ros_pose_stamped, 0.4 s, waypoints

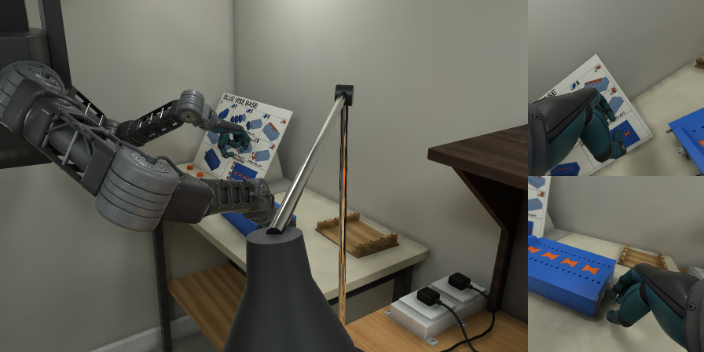R 532 -233 27, -3 38 -92, 100 8 0, 20, tips 14 29 125, 24 64 125, 6 64 125, -10 40 66. L 578 119 143, 20 4 -98, -96 -20 -21, 10, tips 18 -29 106, 18 -65 107, 6 -43 74, -10 -41 66. Base. Camera 79 -1212 595, 38 86 -34, 91 -41 0
right_pose: {position: {x: 0.5320, y: -0.2333, z: 0.0271}, orientation: {x: -0.664, y: -0.722, z: -0.131, w: 0.144}}
right_gripper: {position: 0.0204}
right_thumb: {thumb_x: 0.0145, thumb_y: 0.0289, thumb_z: 0.1246}
right_index: {index_x: 0.0239, index_y: 0.0644, index_z: 0.1252}
right_middle: {middle_x: 0.0064, middle_y: 0.0642, middle_z: 0.1252}
right_ring: {ring_x: -0.0102, ring_y: 0.0402, ring_z: 0.0657}
left_pose: {position: {x: 0.5784, y: 0.1191, z: 0.1429}, orientation: {x: -0.771, y: 0.628, z: -0.066, w: 0.083}}
left_gripper: {position: 0.0105}
left_thumb: {thumb_x: 0.0175, thumb_y: -0.0286, thumb_z: 0.1060}
left_index: {index_x: 0.0175, index_y: -0.0649, index_z: 0.1074}
left_middle: {middle_x: 0.0063, middle_y: -0.0432, middle_z: 0.0736}
left_ring: {ring_x: -0.0102, ring_y: -0.0406, ring_z: 0.0656}
base: {forward: 0.0000, left: 0.0000, turn_left: 0.000}

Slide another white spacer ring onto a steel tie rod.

right_pose: {position: {x: 0.5697, y: -0.2074, z: 0.0270}, orientation: {x: -0.652, y: -0.733, z: -0.128, w: 0.147}}
right_gripper: {position: 0.0202}
right_thumb: {thumb_x: 0.0146, thumb_y: 0.0281, thumb_z: 0.1246}
right_index: {index_x: 0.0240, index_y: 0.0646, index_z: 0.1253}
right_middle: {middle_x: 0.0064, middle_y: 0.0650, middle_z: 0.1252}
right_ring: {ring_x: -0.0101, ring_y: 0.0402, ring_z: 0.0652}
left_pose: {position: {x: 0.5782, y: 0.1190, z: 0.1429}, orientation: {x: -0.771, y: 0.628, z: -0.066, w: 0.082}}
left_gripper: {position: 0.0107}
left_thumb: {thumb_x: 0.0176, thumb_y: -0.0284, thumb_z: 0.1060}
left_index: {index_x: 0.0171, index_y: -0.0647, index_z: 0.1072}
left_middle: {middle_x: 0.0063, middle_y: -0.0433, middle_z: 0.0733}
left_ring: {ring_x: -0.0102, ring_y: -0.0405, ring_z: 0.0651}
base: {forward: -0.0271, left: -0.0040, turn_left: -0.035}
